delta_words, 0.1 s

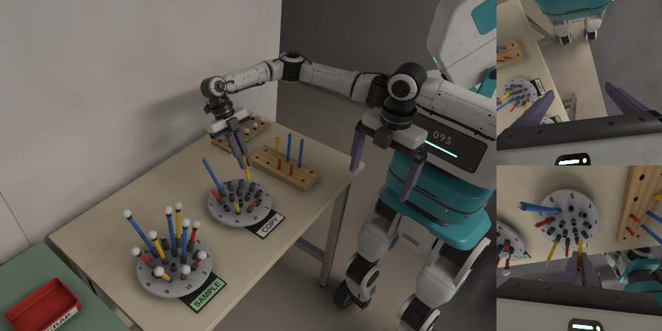R -11 807 949, 36 88 -32, 82 -13 56, 11. L 305 632 682, 0 100 0, 66 0 -75, 128. Base. Camera 988, 0 65 76, 100 0 0

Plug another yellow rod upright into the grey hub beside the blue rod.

R left 43 down 19 near 17 tipaway 1 cw 8 close 11 L right 0 tipaway 0 B500500500
